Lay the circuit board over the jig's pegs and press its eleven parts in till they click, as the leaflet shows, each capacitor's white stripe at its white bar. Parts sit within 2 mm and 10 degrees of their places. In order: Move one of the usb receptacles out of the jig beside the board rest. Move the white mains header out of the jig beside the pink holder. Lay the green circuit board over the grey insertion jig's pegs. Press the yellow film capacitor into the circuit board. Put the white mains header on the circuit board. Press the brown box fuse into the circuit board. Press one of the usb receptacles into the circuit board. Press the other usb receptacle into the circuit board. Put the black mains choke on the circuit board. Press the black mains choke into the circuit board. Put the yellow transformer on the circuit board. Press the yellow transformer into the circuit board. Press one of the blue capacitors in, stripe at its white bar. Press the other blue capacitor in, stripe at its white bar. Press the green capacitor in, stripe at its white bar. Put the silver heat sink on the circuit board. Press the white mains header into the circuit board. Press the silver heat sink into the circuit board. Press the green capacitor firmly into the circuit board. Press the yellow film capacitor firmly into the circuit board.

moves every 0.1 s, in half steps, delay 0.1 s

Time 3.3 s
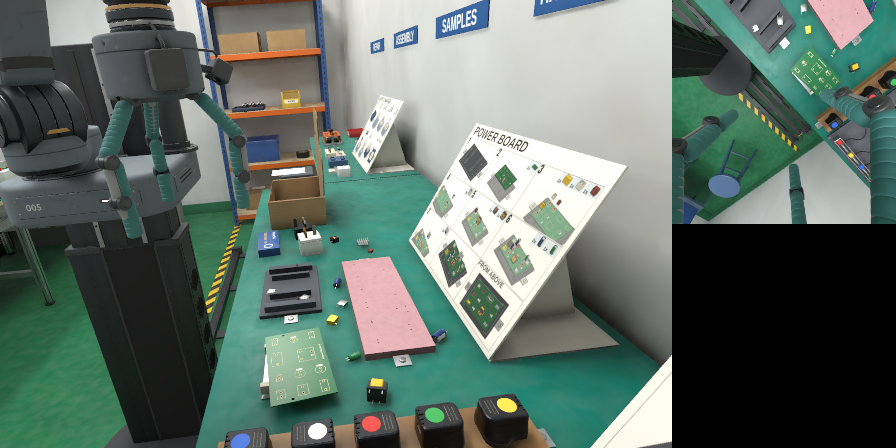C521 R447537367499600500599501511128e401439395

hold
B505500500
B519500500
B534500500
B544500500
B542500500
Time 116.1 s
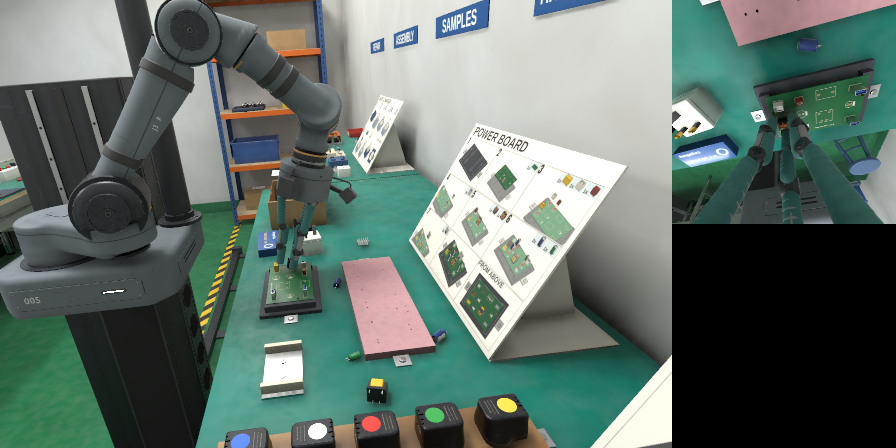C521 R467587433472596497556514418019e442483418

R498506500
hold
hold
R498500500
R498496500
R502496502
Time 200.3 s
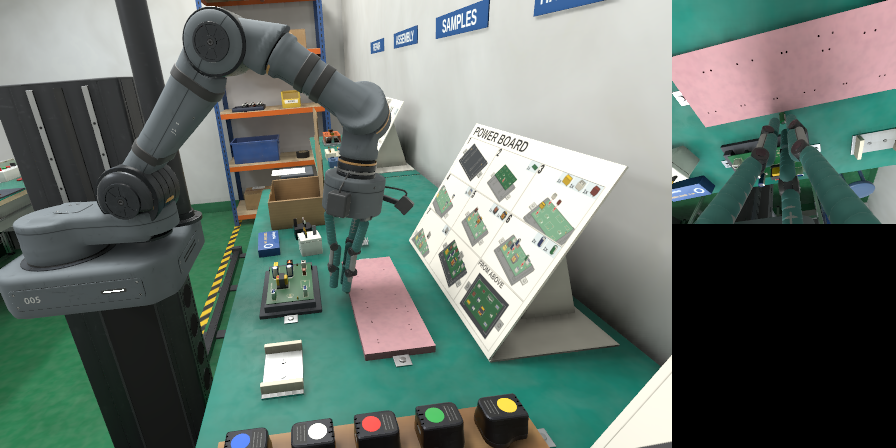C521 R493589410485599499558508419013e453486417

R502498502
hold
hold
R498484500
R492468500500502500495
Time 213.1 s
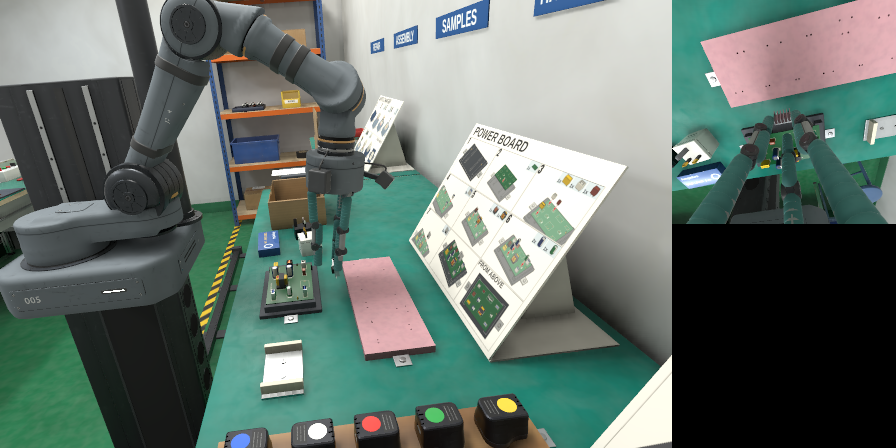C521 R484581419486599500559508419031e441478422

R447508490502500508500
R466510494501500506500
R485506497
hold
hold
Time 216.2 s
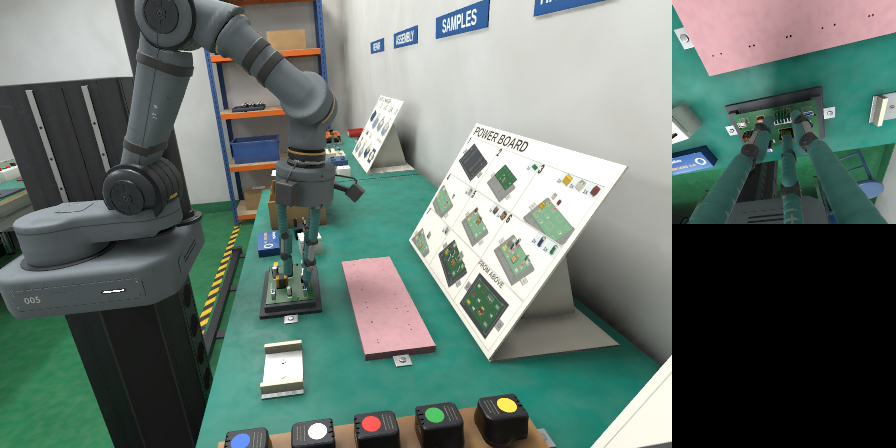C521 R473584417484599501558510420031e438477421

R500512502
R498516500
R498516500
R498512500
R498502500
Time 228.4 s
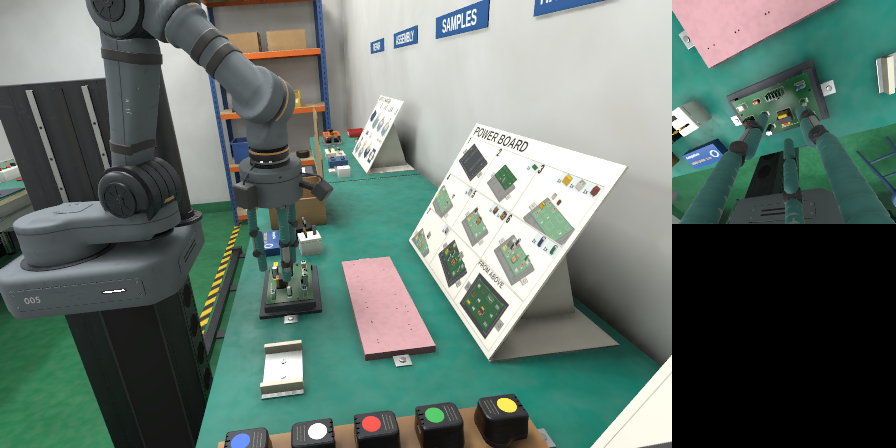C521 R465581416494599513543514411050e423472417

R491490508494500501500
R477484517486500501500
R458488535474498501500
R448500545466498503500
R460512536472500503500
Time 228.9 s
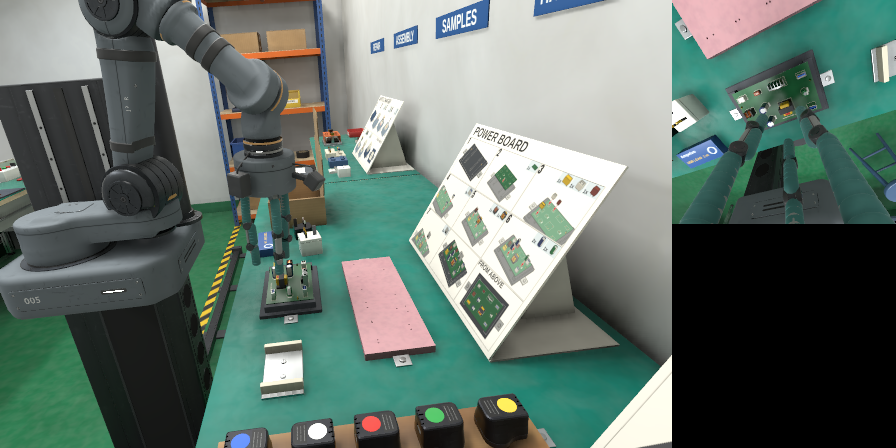C521 R458579421493600500544503410050e414470428

R477520519484500501500
R491516504
hold
R498500502
hold
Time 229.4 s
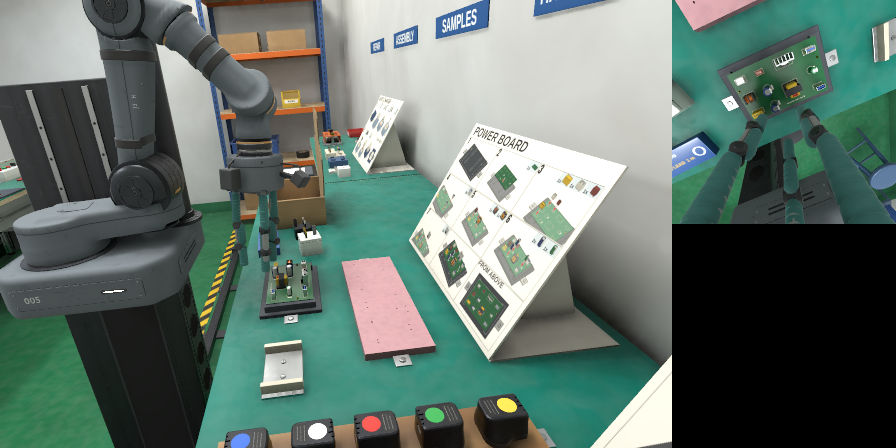C521 R454582425493599489544493410050e414470432

hold
R500506500
R498512502498500502500
R498514502
R500512502
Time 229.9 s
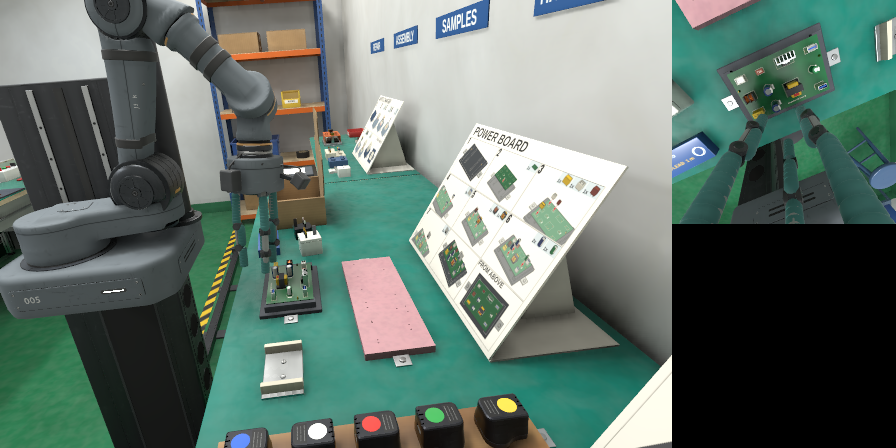C521 R453583426491599488544493410050e416471432

R500510500
R500510498
R500514498
R500516498
hold
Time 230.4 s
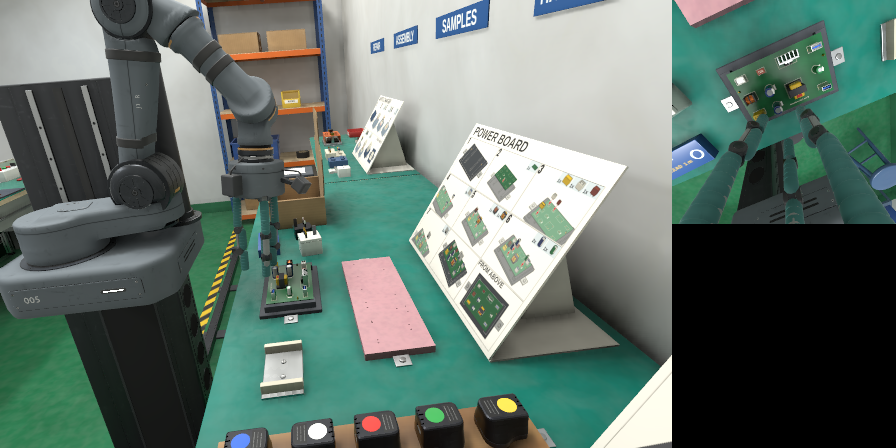C521 R454585426493599489544494411050e417471432

hold
R497508494
R497500494
R497494496
R500488498
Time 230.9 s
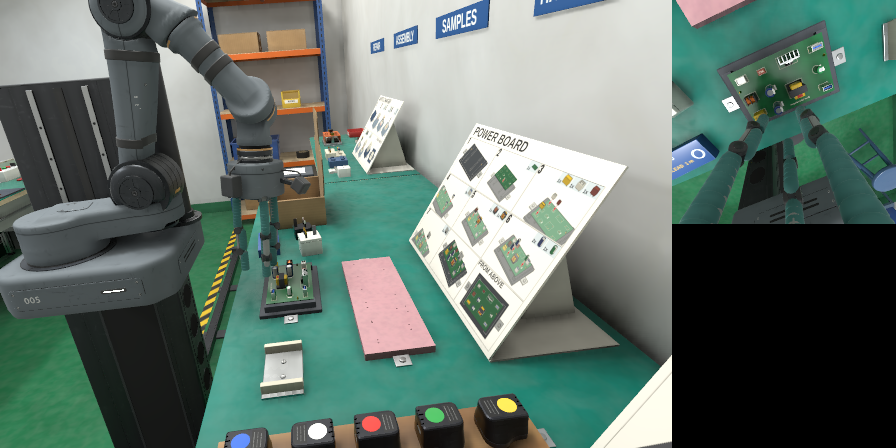C521 R454585426492599490544494410050e416471432

R500484498498500500500
R502486498
R502492498
hold
hold
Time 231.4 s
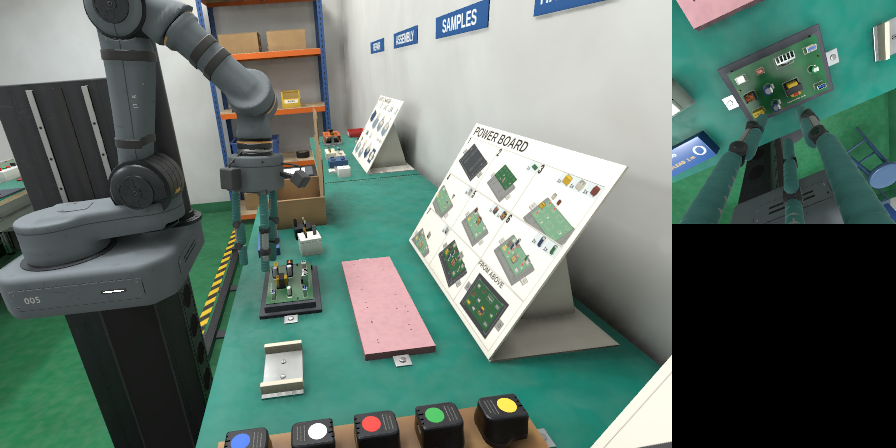C521 R454582425492599489544493411050e414471432

hold
R500486500
R500470500502500498500
R500450500506500497500
R500434500507500497540
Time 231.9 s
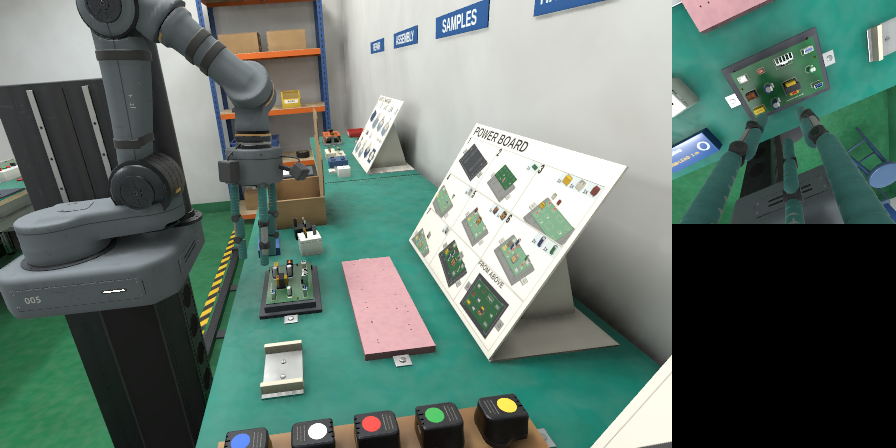C521 R454575425493599490544494410050e409470431

R500428502511500494540
R500432502513500491540
R500446502513500493540
R500464502509500496540
R500484500504500499538
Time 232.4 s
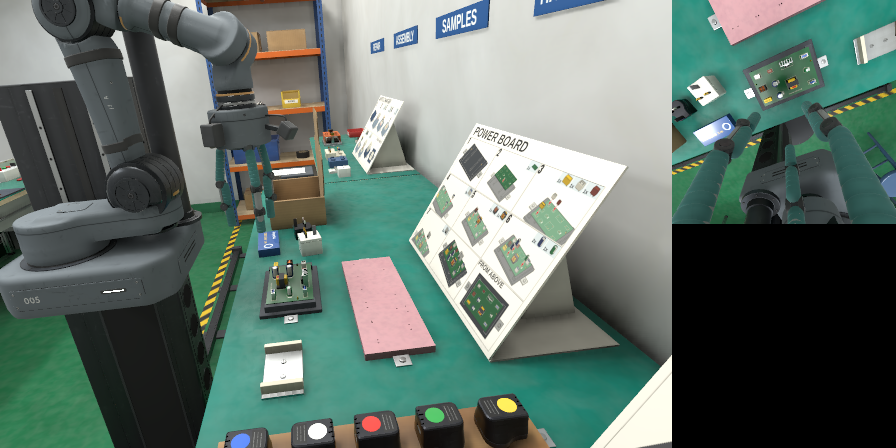C521 R454560426500600500544500410080e397471427

hold
hold
hold
hold
hold
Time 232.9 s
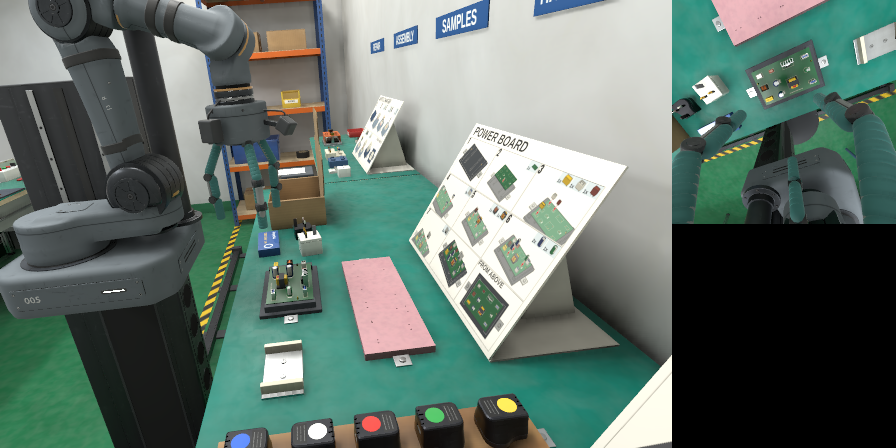C521 R454559426500600500544500410109e397471427

hold
hold
hold
hold
hold
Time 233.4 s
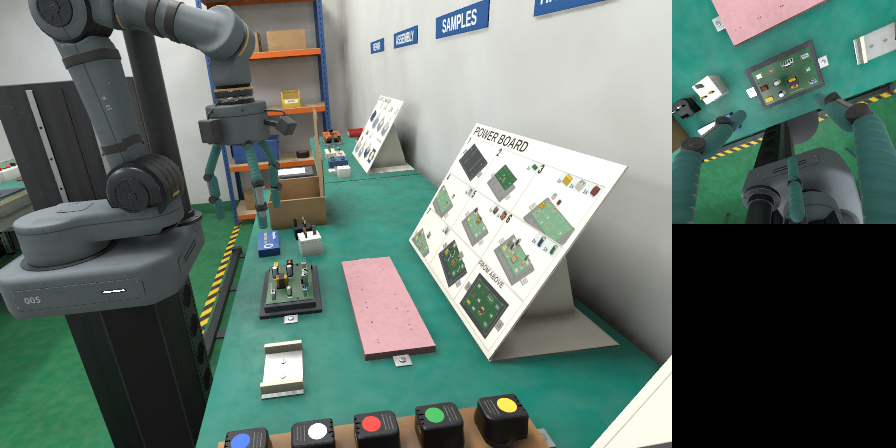C521 R454559426500600500544500410109e397471427

hold
hold
hold
hold
hold
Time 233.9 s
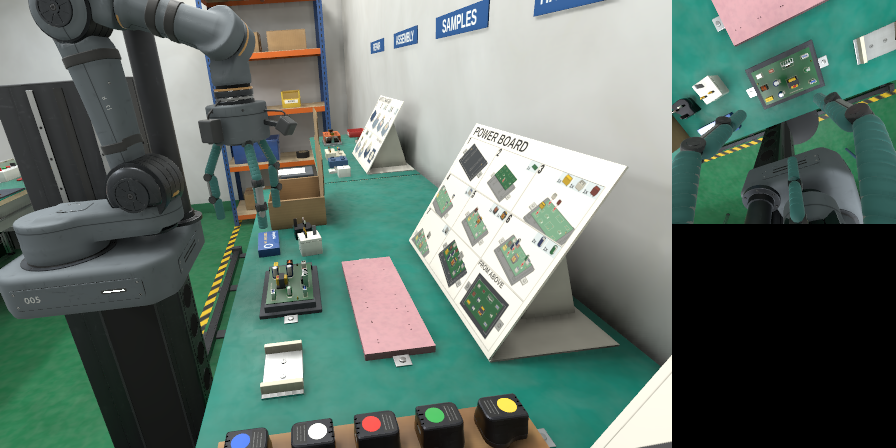C521 R454559426500600500544500410109e397471427

done
